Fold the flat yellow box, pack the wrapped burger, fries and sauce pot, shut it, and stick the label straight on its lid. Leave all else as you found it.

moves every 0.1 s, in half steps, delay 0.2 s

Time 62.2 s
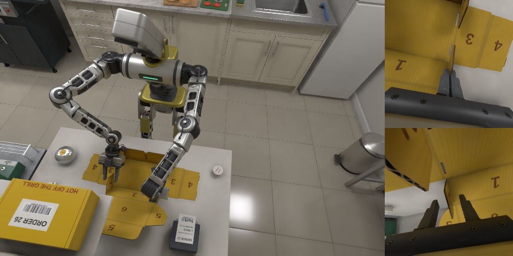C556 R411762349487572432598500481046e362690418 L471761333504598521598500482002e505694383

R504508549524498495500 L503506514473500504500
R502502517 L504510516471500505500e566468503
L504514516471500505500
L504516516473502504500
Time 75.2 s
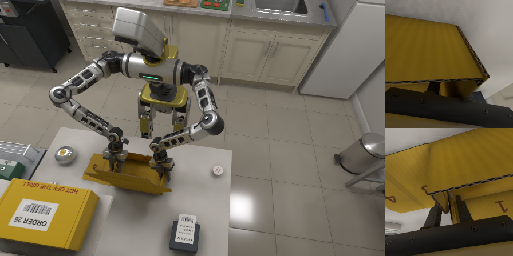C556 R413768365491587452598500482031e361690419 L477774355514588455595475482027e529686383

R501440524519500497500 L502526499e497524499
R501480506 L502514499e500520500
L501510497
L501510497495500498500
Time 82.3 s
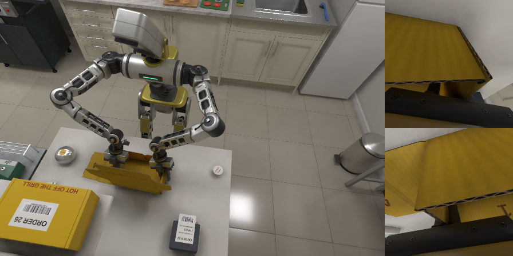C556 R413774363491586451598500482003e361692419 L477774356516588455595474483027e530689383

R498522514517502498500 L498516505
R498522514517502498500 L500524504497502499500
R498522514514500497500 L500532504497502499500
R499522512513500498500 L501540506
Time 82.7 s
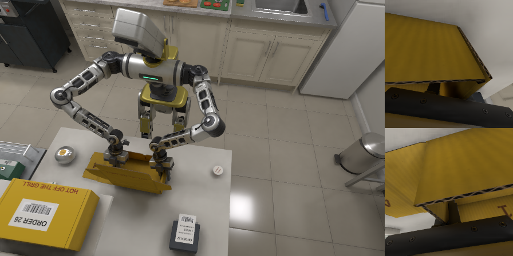C556 R413774364491588453598500481003e361692419 L477774356515588455595475482028e531689383

hold
R499520512 L501538506
hold
L500534504
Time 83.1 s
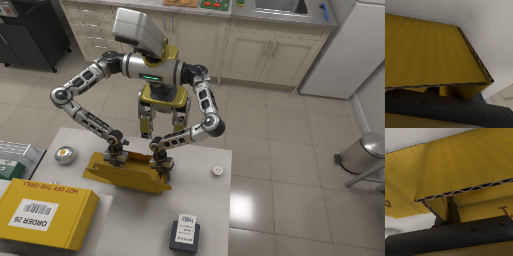C556 R413774364492589455598500481003e362692418 L477775356515588455595475482029e531690383

L500520504e490506498
L500508504e495496498
L500504504
hold
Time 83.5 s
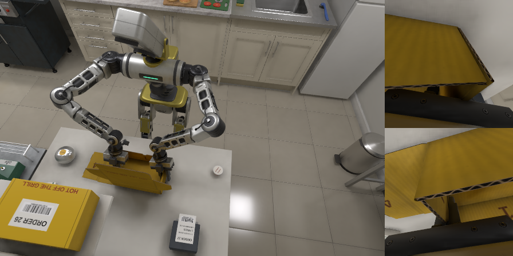C556 R413775364492589455598500481003e362692419 L477775356515589456595475482028e530689383

hold
hold
L495502498504502513500
L489496496513500527504
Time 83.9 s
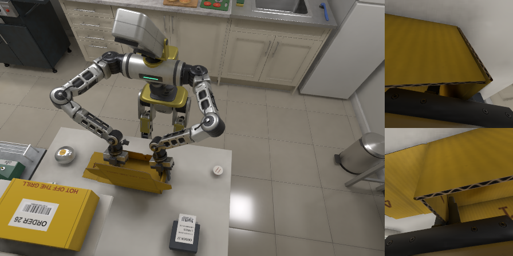C556 R413775364492589456598500482003e361692419 L477775356515588455595474482028e530689383

L490492489513500531500
L490490489512500530500
L493492495509500518500
L496496497504500507500
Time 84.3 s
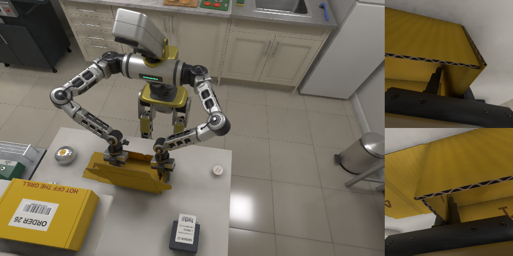C556 R413775364492590456598500482003e361692419 L476774356501593463598491481032e538689385

hold
hold
L499502498500500500468
hold
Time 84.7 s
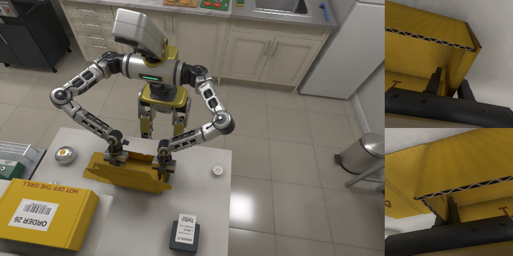C556 R413775364492590456598500482003e361692419 L475772355493594467598500481032e542689387

hold
hold
hold
hold
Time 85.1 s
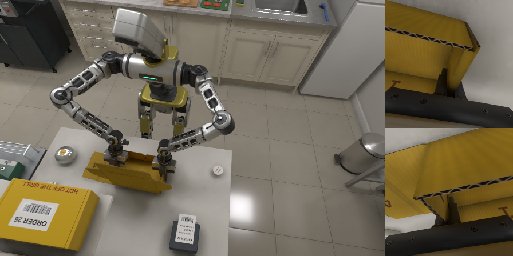C556 R413775364492590456598500481003e361692419 L475772355494594467598500481009e542689387

R498520510508500498528
hold
R499512503
hold
R499480507503500501500e496482502
R497432521506500499500e486452512 Le499498498
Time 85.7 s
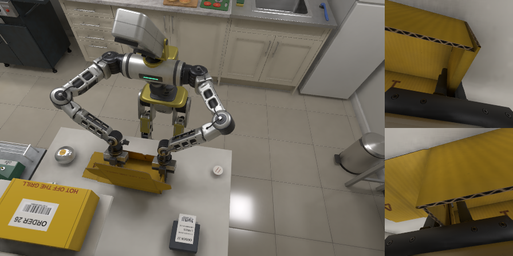C556 R413776366493591459598500481031e361692419 L475772355493594467598500481009e542689387

R495394531507500496500e472434525
R490386534509500496497e466438535
R465400524506500490486e450450556
R431422510502500481500
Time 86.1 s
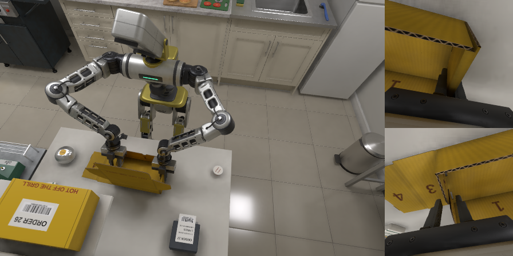C556 R413763370494593463598499481031e358683422 L475772355493594467598500481009e541688386

R406438500498500474491 L502502499500500504500
R397446495496500473500 L504502498503500514500
R394462497496500473495 L506502499504500522500
R393482504495500471500 L506502499504500525500
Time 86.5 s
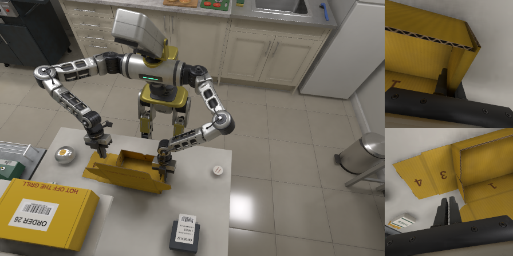C556 R399745373506593464597487481005e344677440 L475772355492594467598501481009e542688387

R392504511495500467500 L506502499504500525500
R392520516495500467500 L504502500504500522500
R411544513494500470500e491522554 L504502498503500519500
R445578510494498474500
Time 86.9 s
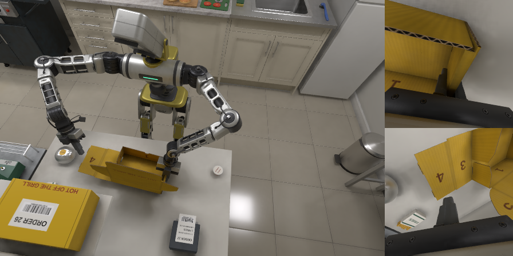C556 R375740374527588460591463482000e334684462 L476772355475592470596520481009e552691391

R487592502496498482500
R529582495498500487500
R562554489499500494500
R576526487499500498500
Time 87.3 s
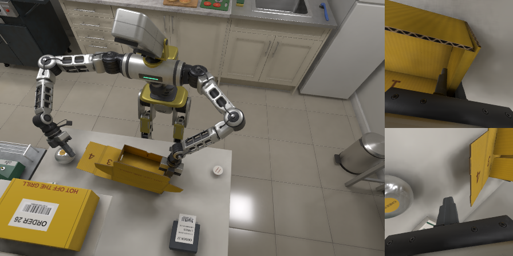C556 R363755376544579457582445484000e333690469 L477772355468590471594527482009e555692393

R564510490
R531502496
hold
hold
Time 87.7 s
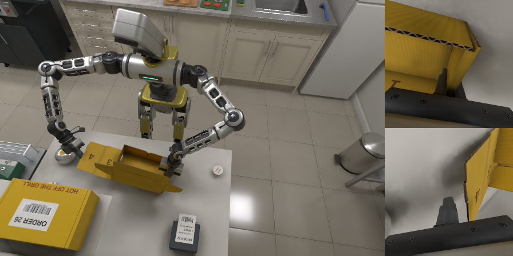C556 R377762374546577456580443485000e334692462 L477772355468590471594527482009e555692393

hold
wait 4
R504498500500500496500 L497502499497500490500
R511494499498500492500 L496502500496500479500
R512492496497500490500 L494502501496500478500e459484476
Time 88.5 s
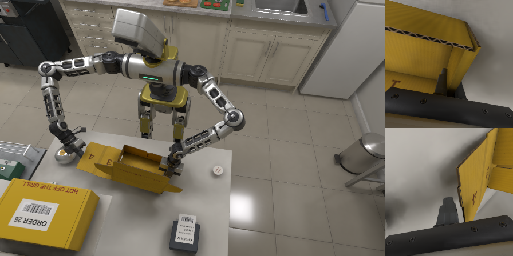C556 R377762374546577456580443485000e334692462 L477772355468590471594527482009e555692393

R513492498499500489500 L494502501496500478500
R513494498499500489500 L496502502495500476500
R516490496496500488500e500498500 L496504502496500478500
R530478494496500488500 L497502499497500486500
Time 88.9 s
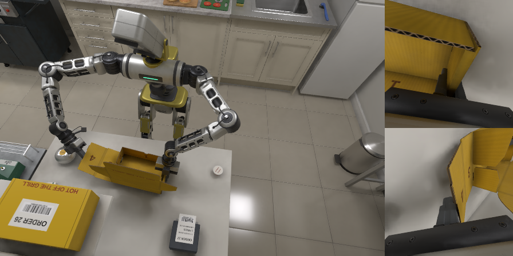C556 R380761373552573455576437485000e334693462 L475772355483593468598511481009e547689389

R547468492499500489511
R555470490501500493500 L500502500499500498500
R557476489498500496529 L500502500
R560490490
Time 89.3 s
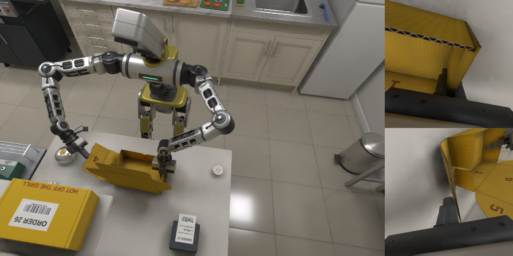C556 R386756372558567454570430486006e334692461 L475772355493594467598500481009e541688386

R562498489501500502520
R562504489503498505500e516476447
R559506489503500510500
R554512491503500514500
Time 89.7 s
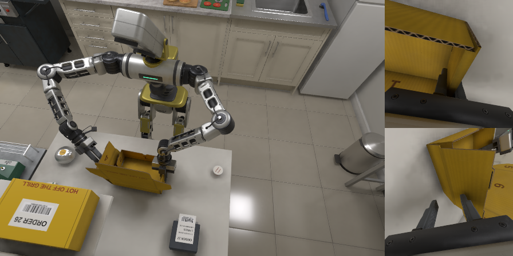C556 R399753370558567454570430486055e336691455 L475772355494594466598500481009e541688386

R547516492504500516500e531474445
R543518492503500514500e532486448
R543516492504500516500e535486449
R533512495505500524500e538480450
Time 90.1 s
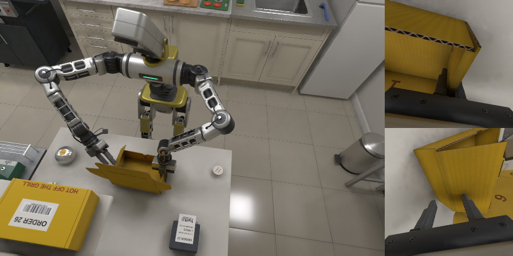C556 R411755367552573455576437485055e341684442 L475772355494594466598500481009e541688386

R516512496505500533500e539476454
R505510497505500538500
R504510498507500537500
R502510499508500538500
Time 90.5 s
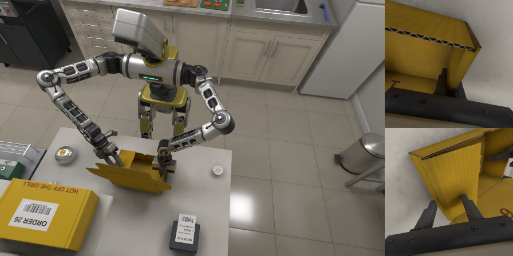C556 R418758366538582458586452484055e349679432 L475772355494594466598499481009e541688386

R502512499508500538500
R502512499508502538500
R500512500506502535487
R494522501504500525500
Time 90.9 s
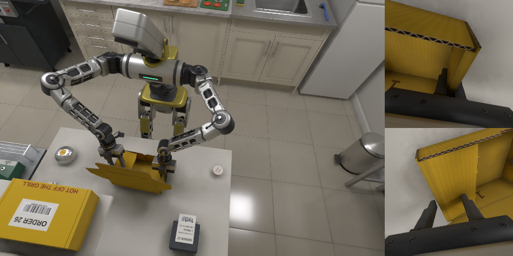C556 R418760366513592463596480482055e359674422 L475772355494594466598500481009e541688386

R487534502503500514486e511530486
R491546504e498542492
R495550507503500501497e499536494
R496548509e502528495
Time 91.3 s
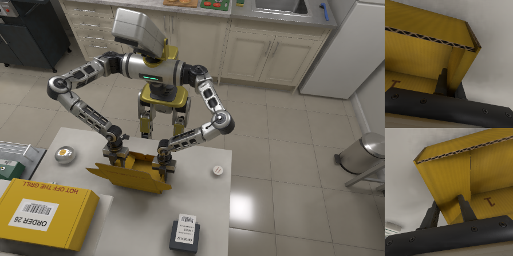C556 R418762366494594465598499481040e367675416 L475772355494594466598500481009e541688386

R496544509e495536498
R490528507e485532505
R486512503500500500485e483518511
R484504504
